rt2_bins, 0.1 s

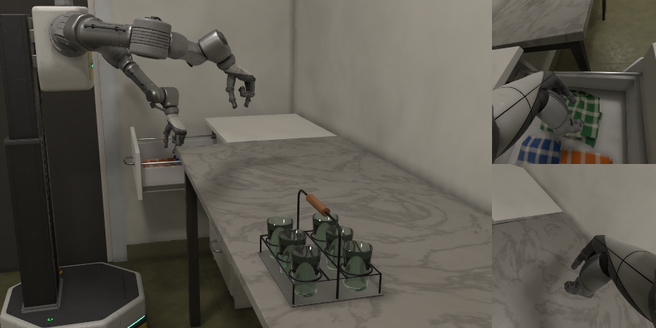R 618 -263 1023, 0 0 -100, 96 29 0, 17, tips 15 27 134, 16 74 136, 7 47 80, -11 43 71. L 438 285 751, -28 13 -95, -55 79 28, 24, tips 14 -23 134, 17 -79 136, 7 -47 80, -11 -43 71. Base. Camera 145 -2074 1319, 25 93 -26, 96 -26 0

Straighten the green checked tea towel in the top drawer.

0 128 128 128 128 128 128 212 128 128 128 128 128 128 128 128 128 128 128 128 126 126 122 126 129 115 196 128 128 128 128 128 128 128 128 128 128 128 128 128 128 128
